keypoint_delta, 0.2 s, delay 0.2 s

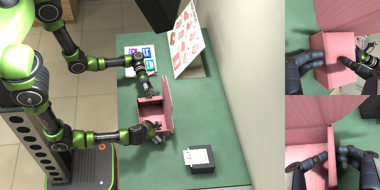R 64 1415 772, 65 76 9, 14 0 -99, 17, tips 0 -18 130, 12 16 130, -12 16 130. L 8 1348 975, 38 61 -70, -10 -72 -68, 39, tips 0 29 129, 12 -28 131, -12 -28 131. Base. Camera 1434, -3 80 59, 100 3 0

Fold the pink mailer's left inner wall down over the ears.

R499507500502498505504498496t500500500i500500500m500500500 L503503471486564539477541569t500501501i500500500m500500500 B500500500
